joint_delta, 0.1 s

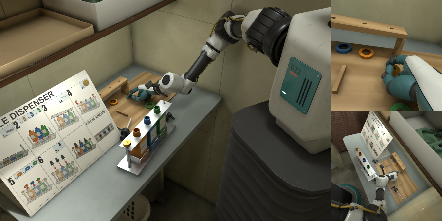R joints -51 62 86 -28 -34 163, 247 -631 5, 45 -4 -89, 20 -97 14, 0, tips 33 78 94, 29 110 121, 5 40 64, -10 38 59, -22 37 55. Torso joints 449. Base. Camera 559 351 808, -32 -70 -63, -91 42 0

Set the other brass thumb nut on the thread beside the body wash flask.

R503505509522484463500t500500500i500500500m500500501r500500500l501500500 B500500500
